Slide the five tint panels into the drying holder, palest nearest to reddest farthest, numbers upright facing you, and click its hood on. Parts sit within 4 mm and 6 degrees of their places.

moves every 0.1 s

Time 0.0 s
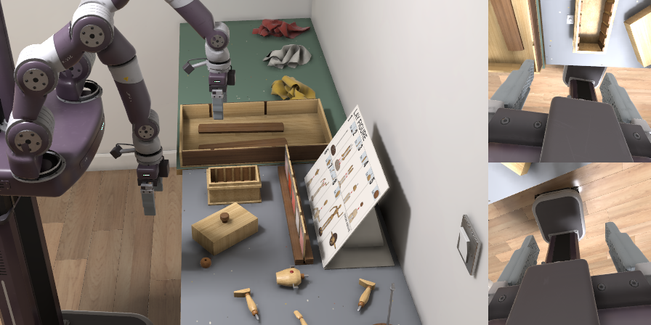C534 R439781623501600500492500400094e414658620 L480764709499600499492499400094e428658709

R499499500 L499499500
B503497500
B509490501
B518481502
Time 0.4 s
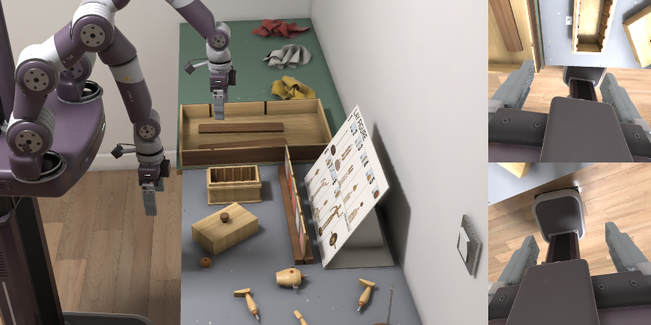C534 R440780621501600500492500400094e416658618 L481764707499600499492499400094e430658707

B527472503
B535464503
B541457504
B544454504
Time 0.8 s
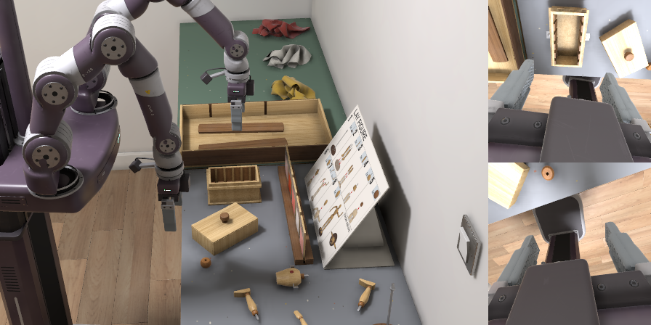C534 R453781606501600500493500400094e429658603 L493764693499600499493499400094e442658692

B545453505
B543454504
B540457504
B535463503
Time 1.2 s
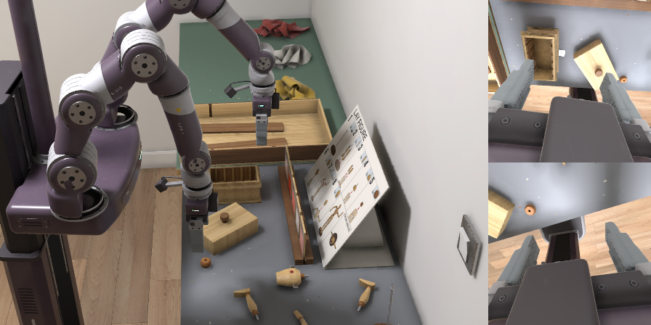C534 R472781585501600500494500400094e446658583 L511764672499600500494500400094e458658673

B529471503
B520479502
B511489501
hold
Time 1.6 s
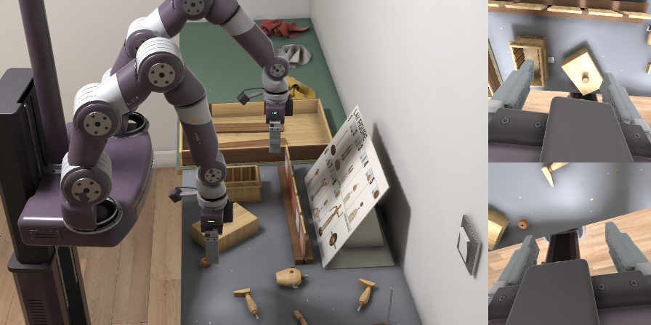C534 R480781577500600500495500400094e454658574 L518764664499600500495500400094e466658663

hold
hold
hold
hold
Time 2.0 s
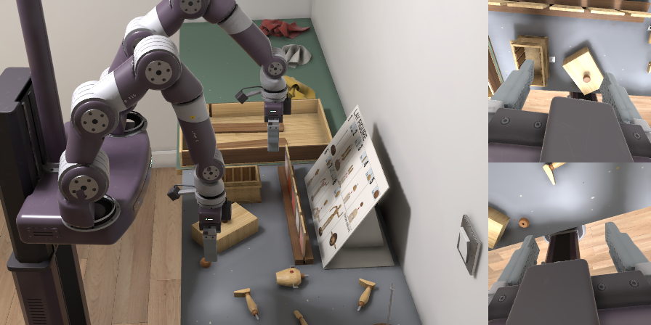C534 R479781578501600500495500400094e455658574 L517764665499600499495499400094e466658663

hold
hold
hold
L500501499500496500460
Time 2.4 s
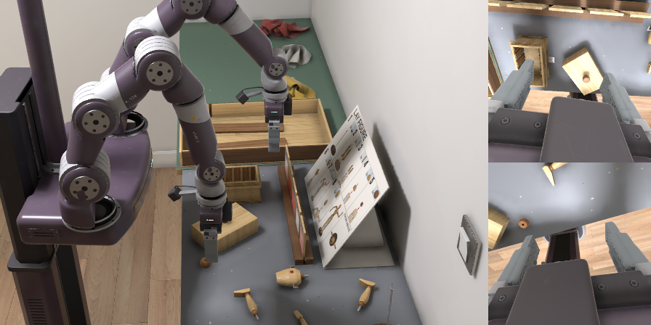C534 R479781578501600500494500400094e455658574 L517764665499600499495499400094e466658663

L502504496500491500460
L504507494500487500460
L505509493500483500471
L506510493500481499500
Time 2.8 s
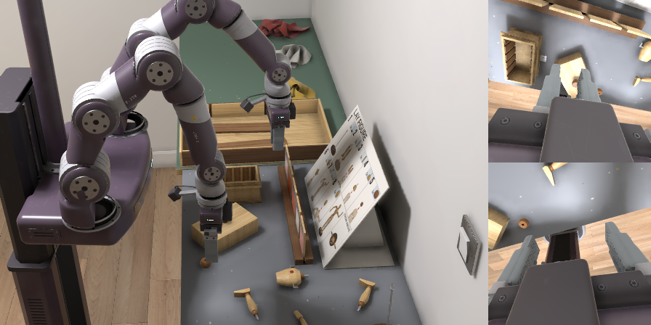C534 R479781578501600500495500400094e455658574 L519767663499600499513500401026e469660662

L505510493500481499500
L505510492500481499500
L505510492500481500500
L506510493500481500500
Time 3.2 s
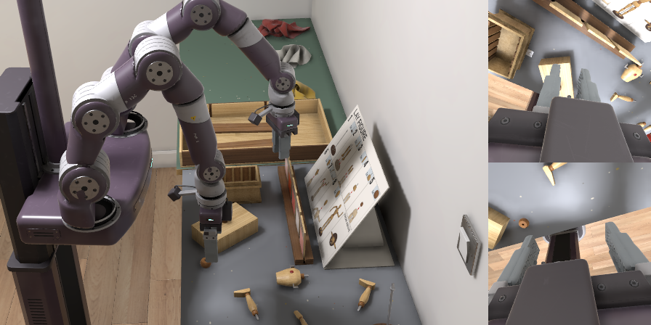C534 R479781578501600500495500400094e455658574 L522772660499600500543500410026e473664661

L506509493499481499500
L505510492499481499500
L505510492500481499500
L505510492500481500500
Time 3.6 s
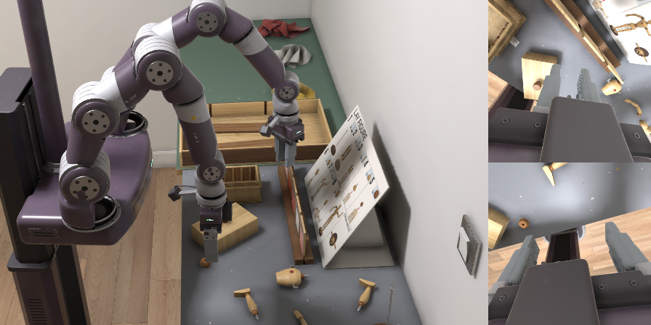C534 R479781578501600500495500400094e455658574 L525776657499600499564500423026e476668659

L506509493500481499500
L506510493500481499500
L506510493500481499500
L506510492500481500500
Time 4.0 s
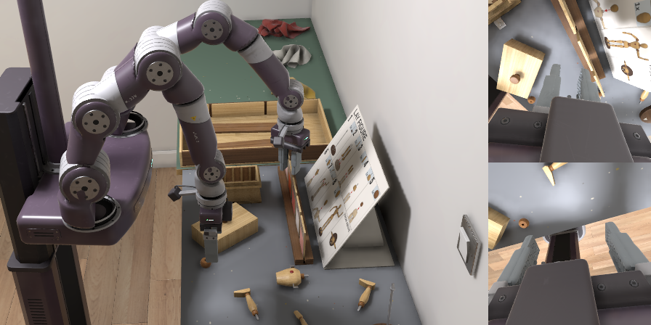C534 R479781578501600500495500400094e455658574 L528781653500600500585500447026e479672657

L505509492500481500500
L505509493500481499500
L506510493500481499500
L506511493499481499500
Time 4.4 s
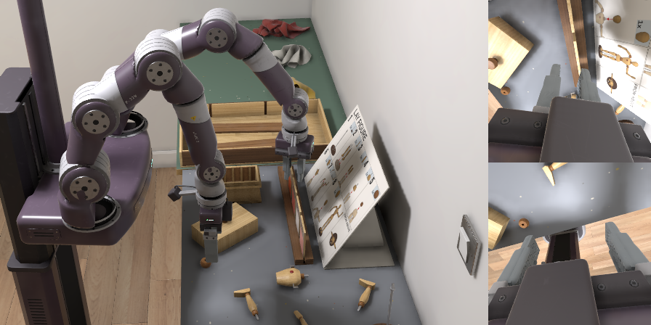C534 R479781578501600500495500400094e455658574 L531786650499600500596501473026e482676655

L506511493499481499500
L505513493500481499500
L505516493500482500500
L504519494500486500500
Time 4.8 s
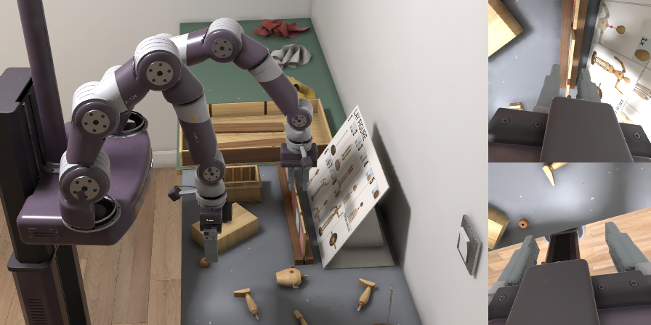C534 R479781578501600500495500400094e455658574 L533792647499600500600501500026e485682653

L503518496500490499500
L501511498500495499500
L499504499
hold
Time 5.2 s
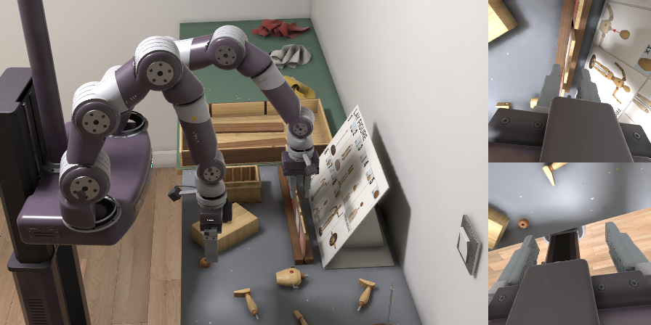C534 R479781578501600500495500400094e455658574 L534797647500600500600500507026e487686652

hold
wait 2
L499498500
L498498500
hold
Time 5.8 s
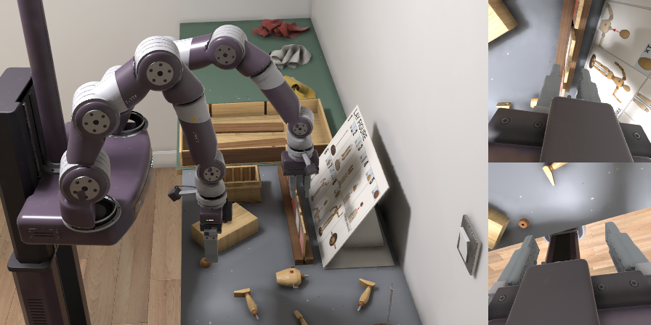C534 R479781578501600500495500400094e455658574 L534797647500600500600500506026e487686652

hold
hold
L499505501
L499513501
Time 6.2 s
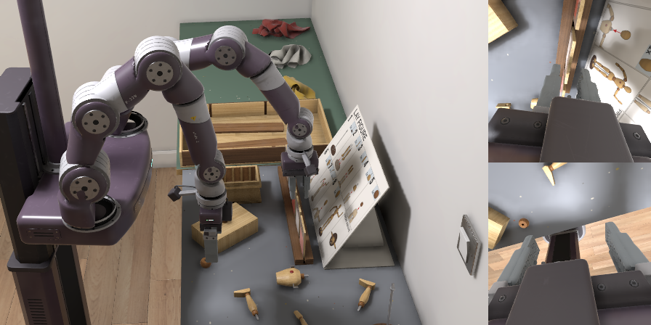C534 R479781578501600500495500400094e455658574 L533798647500600500600500506026e487687652

L499521501
L499524501
L499522500
L499516500
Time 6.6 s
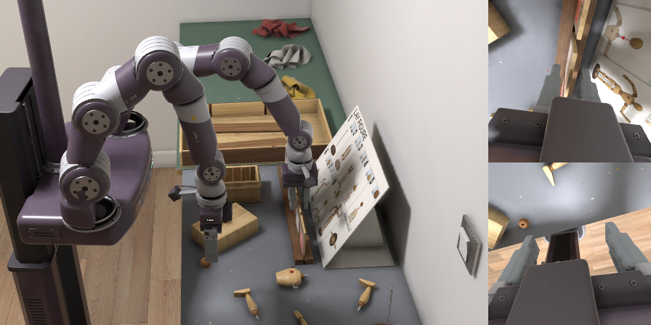C534 R479781578501600500495500400094e455658574 L533808647500600500600500506026e490694652

L499510500
L499504500
L499501500
hold
L499499500500500500474
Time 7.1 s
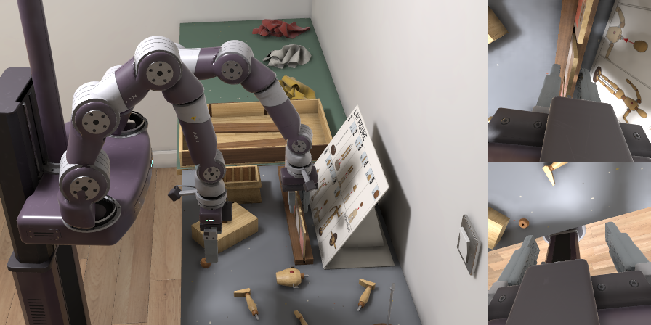C534 R479781578501600500495500400094e455658574 L533810647500600500600500506026e491696652

hold
hold
hold
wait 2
L499489500
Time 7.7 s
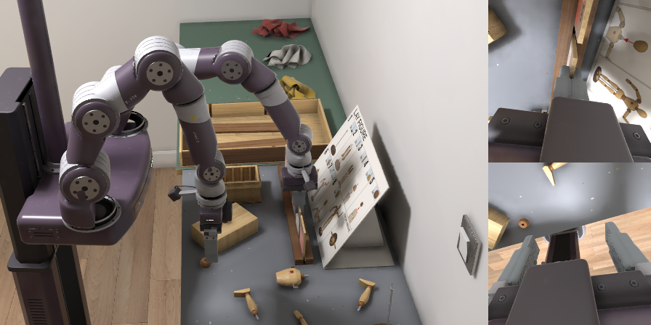C534 R479781578501600500495500400094e455658574 L533810647500600500600500506004e491696652

L499477500
L498466500
L496460502
L489455507
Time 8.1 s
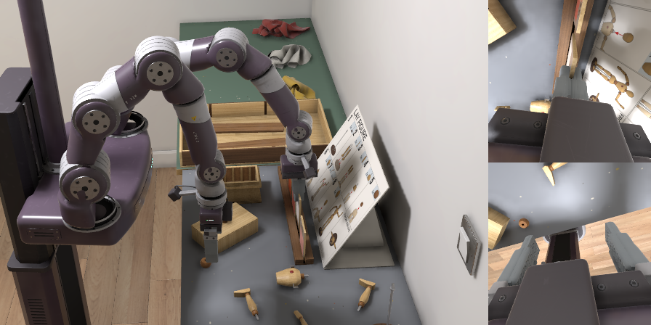C534 R479781578501600500495500400094e455658574 L533798647501600500600499506004e487686653

L482454513501500501500
L472461520
L464471527502500501500
L459482531502499501500
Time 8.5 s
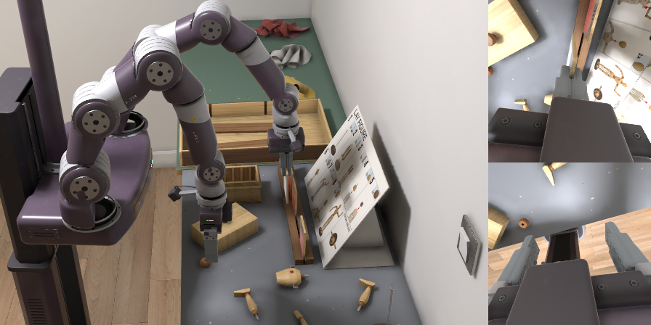C534 R479781578501600500495500400094e455658574 L523782655501600501600499506004e477670657

L457490532502499501500
L456496533502500501500
L455498533503500501500
L455499533
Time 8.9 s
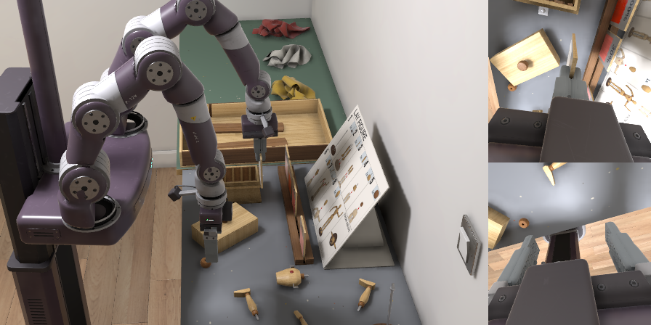C534 R479781578501600500495500400094e455658574 L506779669501600504600499507004e468661664

L455500533503500501500
L455502533
L456504533502500501500
L457508532503499501500e490499522
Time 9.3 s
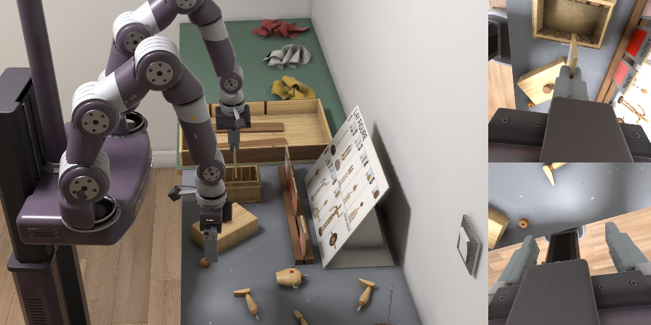C534 R479781578501600500495500400094e455658574 L488780683501600506600499507004e460658672

L460513530
L471518521502500501500
L483518511
L492511504
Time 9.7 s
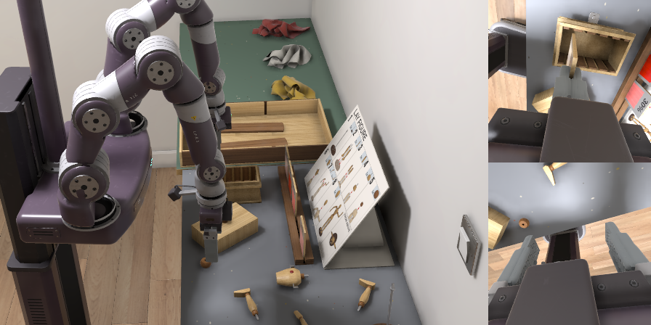C534 R479781578501600500494500400094e455658574 L476786692500600508600500507004e458662680

hold
hold
hold
L499500500
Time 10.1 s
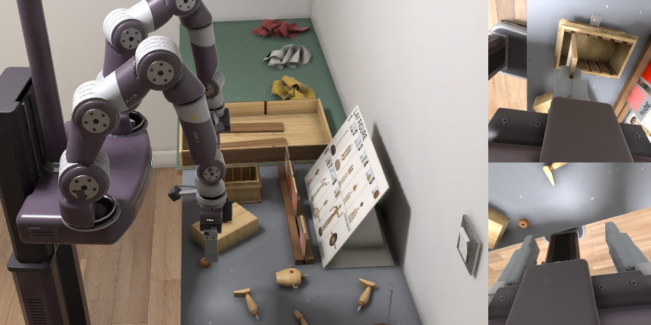C534 R479781578501600500495500400094e455658574 L475788693500600509600500507004e458663680

L499502500
L499503501500500501500
L500503501
L500503501
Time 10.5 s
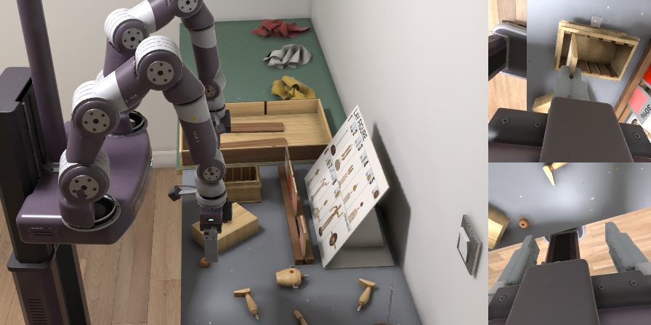C534 R479781578501600500495500400094e455658574 L475790693498600509600501507004e459664680

L499504500
L499503499
L499503498
L499503498
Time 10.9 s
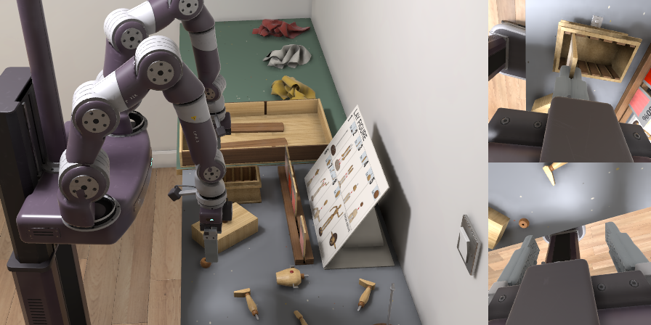C534 R479781578501600500495500400094e455658574 L475791693498600509600501507004e459666680

L499504498
L499504498500500500500
L499504498
L499503499
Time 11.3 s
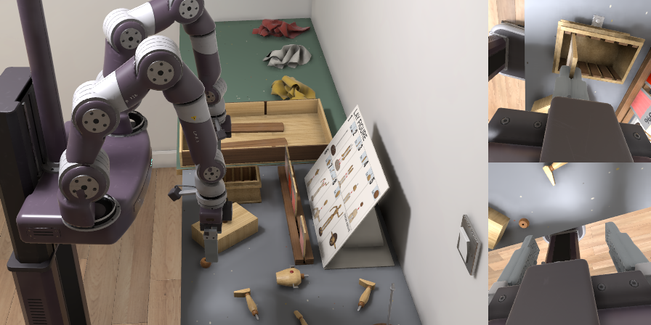C534 R479781578501600500495500400094e455658574 L475793693498600509600501507004e459668680

hold
hold
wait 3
L498500498
hold
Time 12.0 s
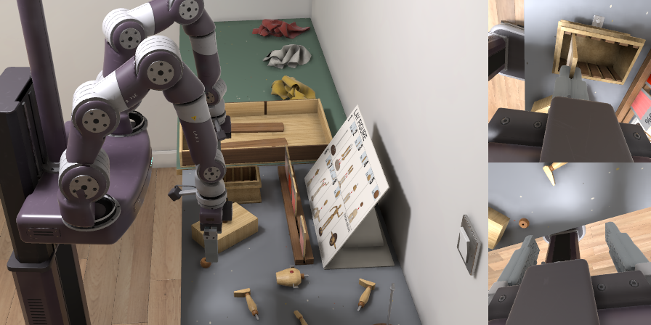C534 R479781578501600500495500400094e455658574 L475794693498600509600501507004e459668680

hold
hold
L499507500497500500500
L498516502495500500500
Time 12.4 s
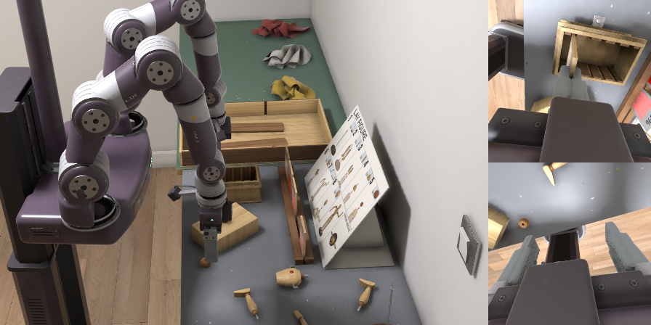C534 R479781578501600500495500400094e455658574 L475796693498600508600501507004e460669681

L498524503493500500500
L498528502494500499500
L498527501496500499500
L498521499
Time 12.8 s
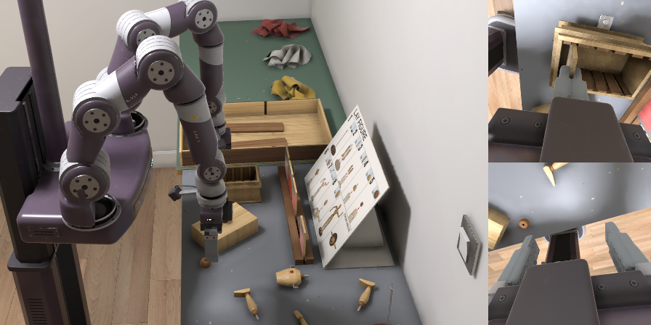C534 R479781578501600500494500400094e455658574 L475807694499600500600501507004e467679689

L499513499
L499506499500500500511
hold
hold
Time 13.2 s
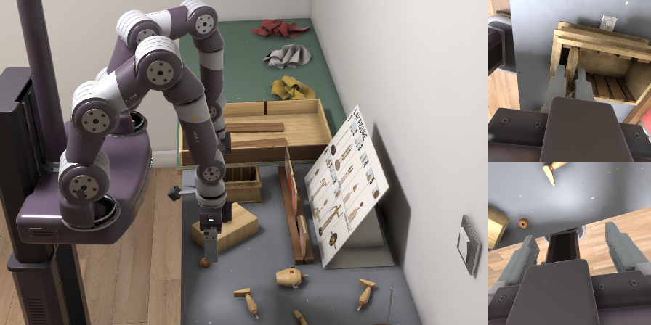C534 R479781578501600500495500400094e455658574 L475810694499600500600501507015e467683690

hold
hold
hold
hold
L499488499
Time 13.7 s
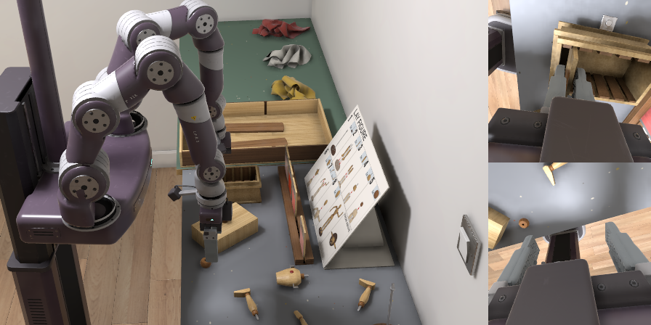C534 R479781578501600500495500400094e455658574 L475810694499600500600501507015e467683690

L500477500
L502477500
L503482501
L505485502
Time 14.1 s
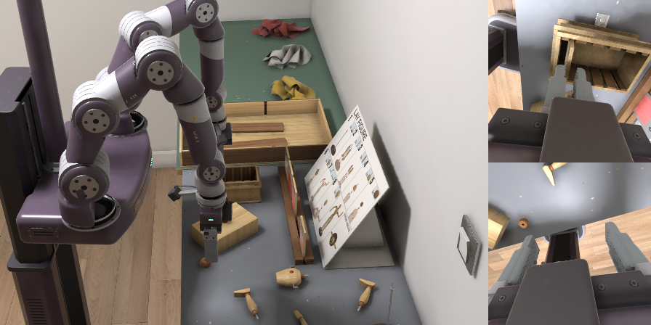C534 R479781578501600500495500400094e455658574 L476802694499600500600501507015e468674690

L505485502
L506485502
L506487503501500500511
L510491505
